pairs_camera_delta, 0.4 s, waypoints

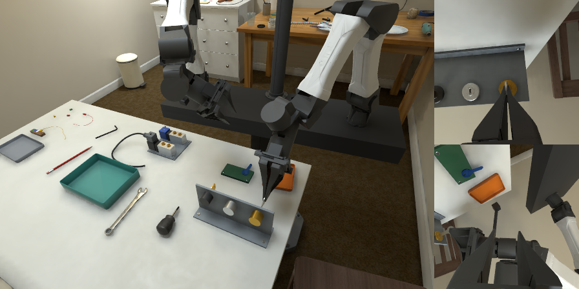R 35 -80 698, 83 50 27, 47 -87 17, 33. L 122 132 623, -37 90 -24, 88 26 -40, 1. Camera 587, -7 -77 -64

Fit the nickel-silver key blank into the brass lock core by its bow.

R: position x=+0 y=+0 z=+0 | L: position x=-5 y=+7 z=-6 rotation rx=-1.0 ry=-0.7 rz=-0.4 grip=-1
